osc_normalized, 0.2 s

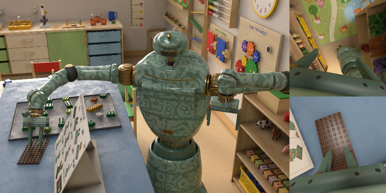R 596 -529 26, 47 14 -87, 27 -96 -1, 36. L 393 300 163, 0 0 -100, 0 -100 0, 110. Base. Camera 1686 394 893, -85 -30 -43, -33 95 0

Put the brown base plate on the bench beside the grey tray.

[-0.007, -0.005, 0.055, 0.006, -0.013, 0.005, 0.34, 0.000, 0.000, 0.000, 0.000, 0.000, 0.000, -1.00, 0.000, 0.000, 0.000]
